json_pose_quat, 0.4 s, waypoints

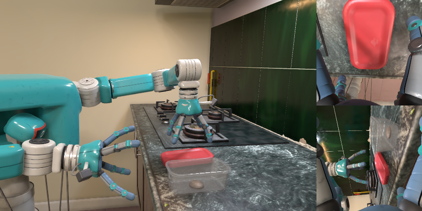R 491 162 88, 54 83 -10, -63 32 -71, 126, tips 0 -86 115, 86 0 115, 0 86 115, -86 0 115. L 457 416 87, 2 5 -100, 98 21 3, 126, tips 0 73 123, 96 0 109, 0 -73 123, -96 0 109. Camera 911 -165 317, -71 69 -18, 69 72 1
{"right": {"position": [0.491, 0.162, 0.088], "rotation": [0.667, -0.579, 0.465, 0.068], "gripper": 0.126, "thumb": [0.000, -0.086, 0.115], "index": [0.086, 0.000, 0.115], "middle": [0.000, 0.086, 0.115], "ring": [-0.086, 0.000, 0.115]}, "left": {"position": [0.457, 0.416, 0.087], "rotation": [0.007, -0.627, -0.778, -0.024], "gripper": 0.126, "thumb": [0.000, 0.073, 0.123], "index": [0.096, 0.000, 0.109], "middle": [0.000, -0.073, 0.123], "ring": [-0.096, 0.000, 0.109]}}

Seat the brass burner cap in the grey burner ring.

{"right": {"index": [0.086, 0.000, 0.114]}, "left": {"position": [0.485, 0.391, 0.087], "rotation": [0.007, -0.535, -0.844, -0.020], "gripper": 0.099, "thumb": [0.000, 0.057, 0.123], "middle": [0.000, -0.054, 0.123]}}
